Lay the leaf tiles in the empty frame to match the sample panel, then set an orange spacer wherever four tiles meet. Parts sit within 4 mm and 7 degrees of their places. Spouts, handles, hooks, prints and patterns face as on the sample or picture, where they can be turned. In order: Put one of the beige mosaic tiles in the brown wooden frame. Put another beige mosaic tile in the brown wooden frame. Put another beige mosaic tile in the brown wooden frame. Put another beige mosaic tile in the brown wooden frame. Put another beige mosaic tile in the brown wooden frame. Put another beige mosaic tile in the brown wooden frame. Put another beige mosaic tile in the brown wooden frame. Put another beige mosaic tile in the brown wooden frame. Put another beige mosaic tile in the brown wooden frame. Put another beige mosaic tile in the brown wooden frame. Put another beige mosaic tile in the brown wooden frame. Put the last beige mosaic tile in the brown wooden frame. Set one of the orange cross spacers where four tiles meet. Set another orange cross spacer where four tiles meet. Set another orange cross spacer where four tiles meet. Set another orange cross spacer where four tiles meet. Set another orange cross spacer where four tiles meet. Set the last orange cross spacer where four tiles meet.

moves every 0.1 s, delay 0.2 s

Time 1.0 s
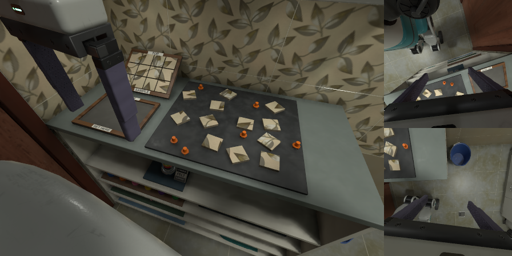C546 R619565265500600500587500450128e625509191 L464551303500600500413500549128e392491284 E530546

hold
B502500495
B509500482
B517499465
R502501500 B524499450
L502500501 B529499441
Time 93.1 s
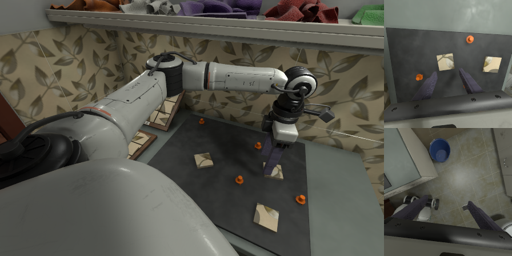C538 R622568209500600500556500417128e594511140 L563608342499600499477499403070e488540350 E556538

hold
hold
hold
hold
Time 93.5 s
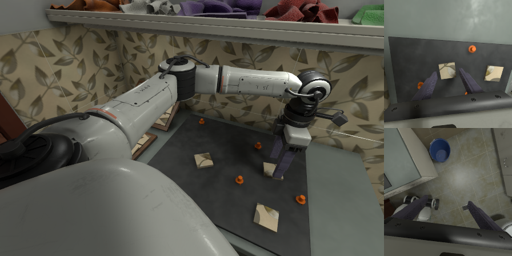C538 R622567209500600500556500417128e594511140 L568609341500600500477500403070e493541348 E556538

L501506500
L501511500
L500511500
L500509501
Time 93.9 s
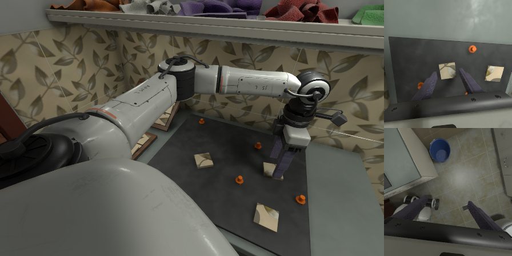C538 R622568209500600500556500417128e594512140 L568610341500600500477500403070e493541348 E556538

L500506501
L500503500500500500479
L500502500
hold
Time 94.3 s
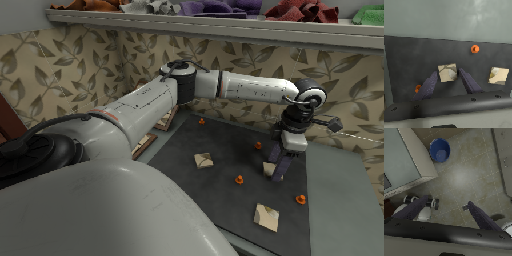C538 R622568208500600500556500417128e594512139 L568614341500600500477500403070e493543348 E556538

L500501500
hold
hold
hold
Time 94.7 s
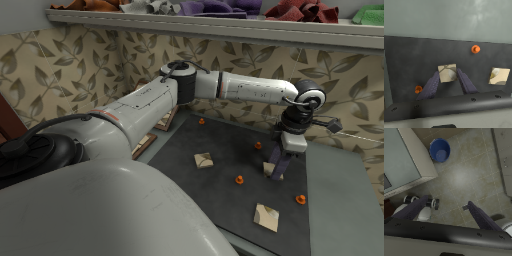C538 R622568208500600500556500417128e594512139 L568615341500600500477500403056e493543348 E556538

L500500500500500500492
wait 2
L500493500
L499485500
L494481501500498500500
L486483503500496500500
L473487507500493500500
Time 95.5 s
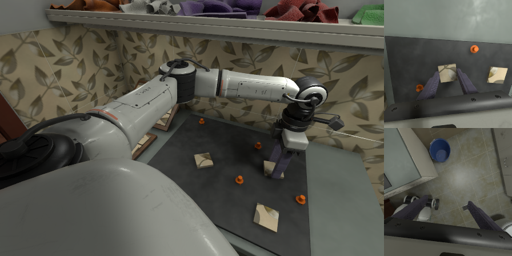C538 R622568208500600500556500417128e594511139 L568612341500600500477500403055e493542348 E556538

L461490510500489500500
L454495511500487501500
L451499511499486501500e452497507
L450500511499486501500
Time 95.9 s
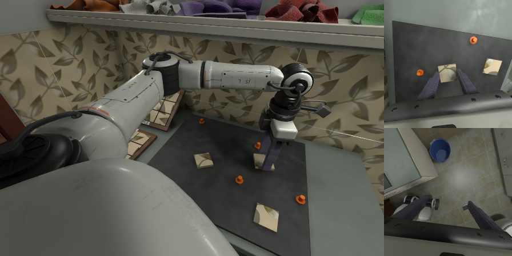C538 R622568209500600500556500417128e594511139 L557606344501600500488500401055e481539352 E556538

L450500511500486501500
L451500512500486501500
L451500512500486500500
L451500512500486500500
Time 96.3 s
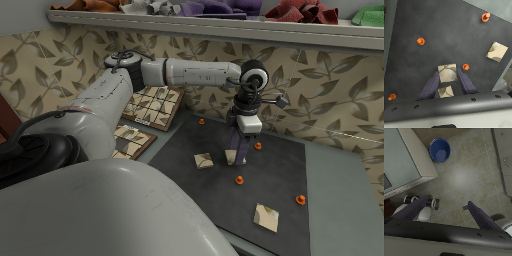C538 R622568209500600500556500417128e594512139 L534606349500600500510500400055e459539353 E556538

L451500512499486501500
L451500511499486501500
L451500511500486501500
L451499512500486501500
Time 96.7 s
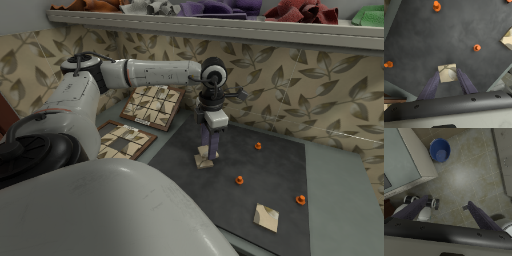C538 R622568208500600500556500417128e595512139 L512606354501600500531500405055e437540349 E556538

L451499512500486501500
L450500512500486500500e463503473
L450500512500486500500e466504472
Re501501500 L451500512500486501500e470504471
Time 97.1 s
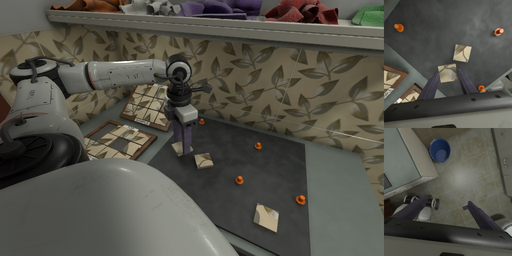C538 R622568208500600500556500417128e594512139 L490606359500600500552500414055e418540338 E556538

L451500512500486501500e474503472
L451500512500486501500e477502472
L451500512500485501500e480502473
L451501512500486500500
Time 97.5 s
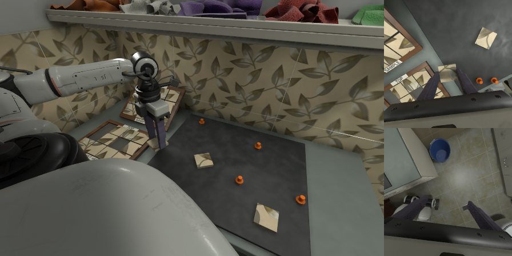C538 R622567208500600500556500417128e595512139 L468606364501600500569499428055e404541325 E556538

L451502512500486500500
L453505511501486501500
L458508510501488501500e492503484
L469510507500492501500
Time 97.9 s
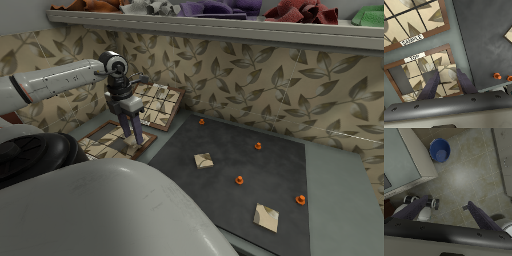C538 R622568208500600500556500417128e595512139 L446607370501600499583499445055e396542313 E556538

L481509505500495500500
L492505502
L498502500500499501500
hold
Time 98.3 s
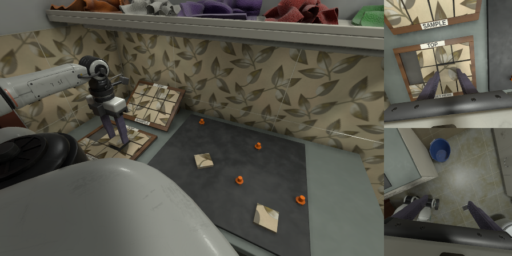C538 R622568208500600500556500417128e595512139 L432611373501600500590499457055e394543308 E556538

L501500500500500500500
hold
L500503500
L500507500
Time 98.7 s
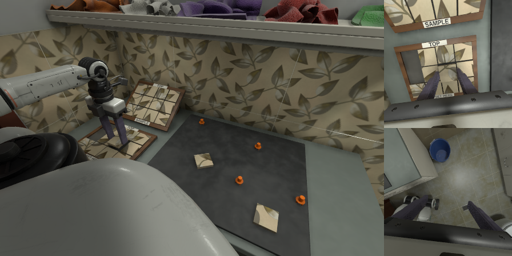C538 R622568208500600500556500417128e595512139 L431611373500600500591500458055e394542308 E556538

L500508500
L500506500
L500503500
L500501500
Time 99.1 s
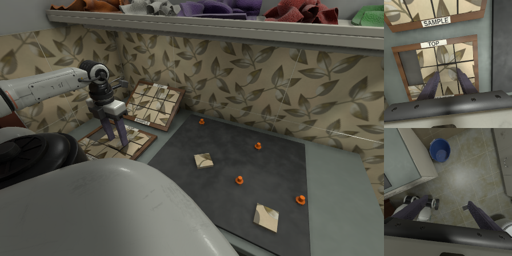C538 R622568208500600500556500417128e595512139 L431614373500600500591500458055e394543308 E556538

L500501500
L500501500500500500510
L500500500500500500508
hold
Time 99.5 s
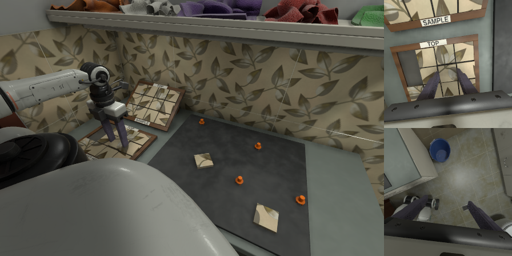C538 R622568209500600500556500417128e595512139 L431615373500600500591500458055e394543308 E556538

hold
hold
hold
L500493500
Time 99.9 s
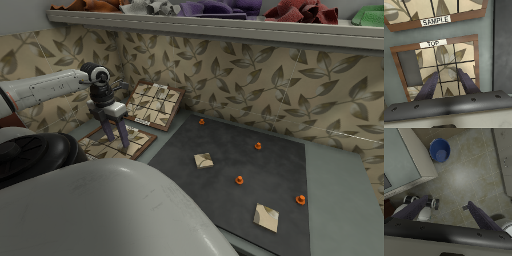C538 R622568209500600500556500417128e595512139 L431615373500600500591500458063e394543308 E556538

L501485499500500500507
L506483496
L512485493
L523491487e501503502
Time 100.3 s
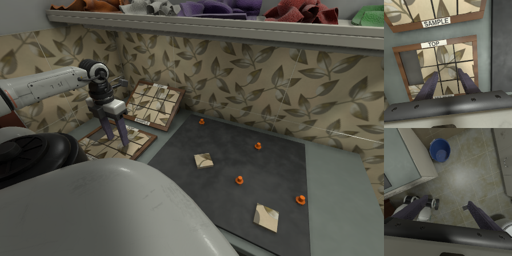C538 R622568208500600500556500417128e595512139 L431611373500600500591500458063e394542308 E556538

L534497480500501500500e502504504
L540499476e504501508
L542500475e506498512
L543500475e508499515
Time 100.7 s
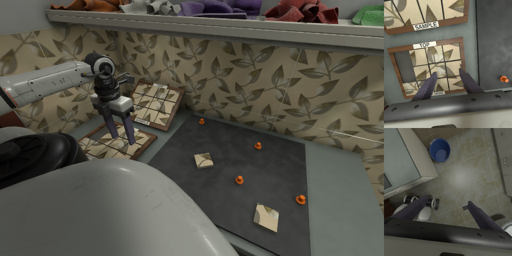C538 R622568208500600500556500417128e595512139 L441607367500600500590500457070e394542309 E556538

L543500475e510500518
L543500475e512500521
L543501475e518499526
L543500475e520498528
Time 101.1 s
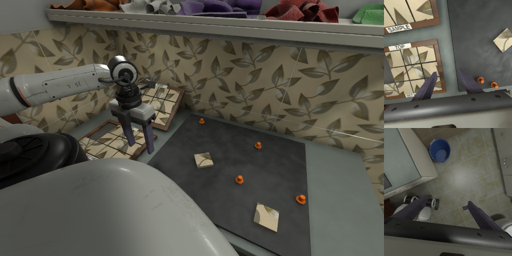C538 R622567209500600500556500417128e595512140 L460607356500600500590501457070e397542315 E556538

L543500475e525499530
L543500475
L543500475500501499500
L543500474
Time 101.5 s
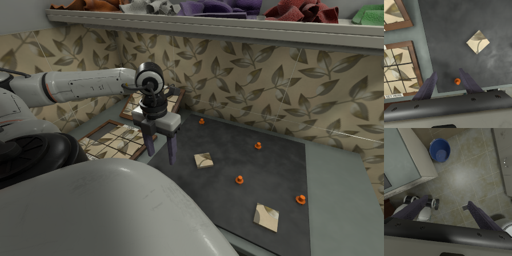C538 R622568208500600500556500417128e595512140 L480607345500600500590501457070e407541328 E556538

L543500475
L543500475
L543500475
Re500500500 L543500475e555496520
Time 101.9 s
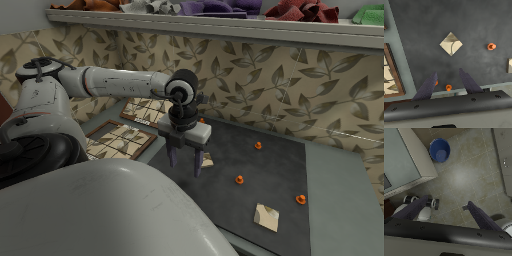C538 R622567208500600500556500417128e595512140 L499607334500600501590501456070e425540343 E556538

L543500475
L543500475
L543500475499501500500
L543500475
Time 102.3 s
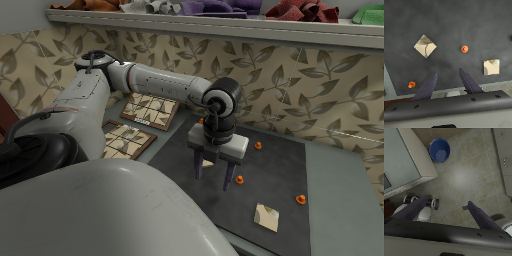C538 R622567208500600500556500417128e595512140 L518607322500600501590501456070e450539352 E556538

L543501475
L541503476e550499492
L537505478e542500491
L527505485e529502492
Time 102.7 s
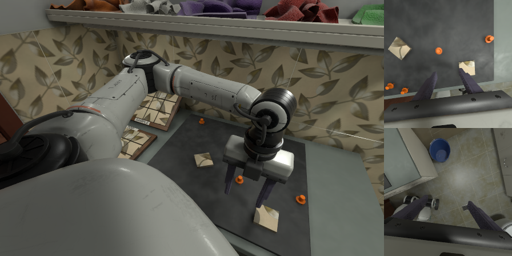C538 R622567209500600500556500417128e595512140 L538607311499600500589501455070e476539353 E556538

L516505491e516503495
L507504496e506502498
L502501499e500499500
hold
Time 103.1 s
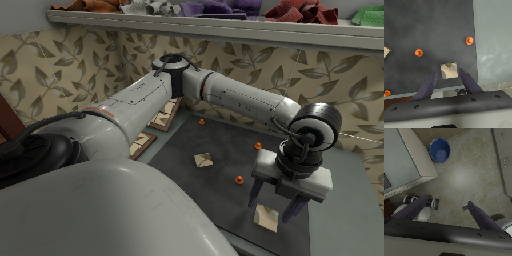C538 R622568209500600500556500417128e595512139 L550610304499600500589501455070e490540349 E556538

hold
L500500500
hold
L500503500
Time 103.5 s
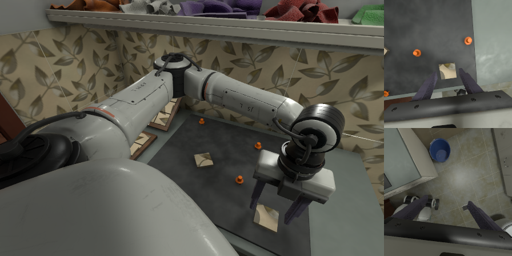C538 R622567208500600500556500417128e595512139 L551609304500600500589500455070e491539349 E556538

L500509500
L500512500
L500511500
L500508500
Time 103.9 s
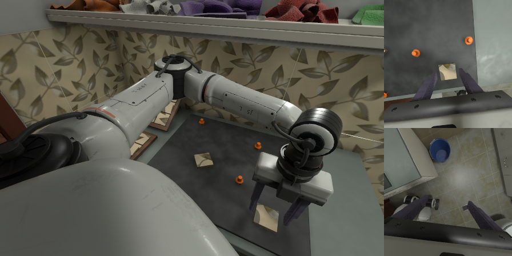C538 R622567209500600500556500417128e595512140 L551612304500600500589500455070e491540349 E556538

L500505500
L500502500500500499479
L500501500
L499501500
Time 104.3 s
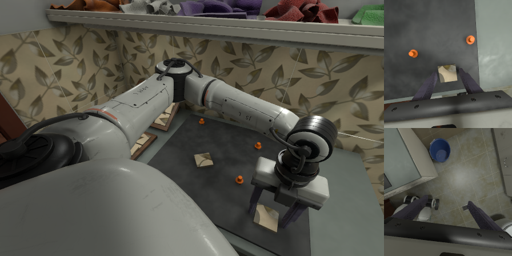C538 R622568209500600500556500417128e595512139 L551615304500600500589500455070e491542349 E556538

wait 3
L500500500500500500492
hold
hold
L500492500
L499485500
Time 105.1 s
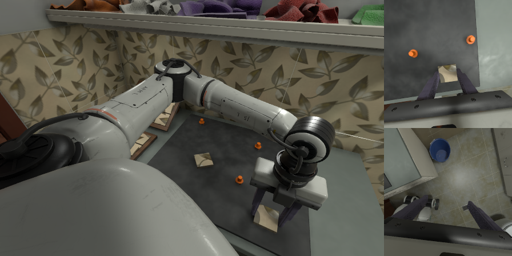C538 R622568208500600500556500417128e595512139 L550615304501600500589499455055e490542349 E556538

L495482504500502500500
L488483509500504500500
L476484516500508500500
L466486524500511501500
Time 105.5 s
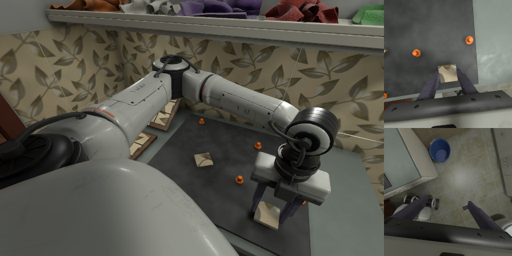C538 R622568209500600500556500417128e595512140 L549610304501600500589499454055e489540349 E556538

L460491528500513501500
L457497529500514501500
L456500530500514501500
L457500530501513500500
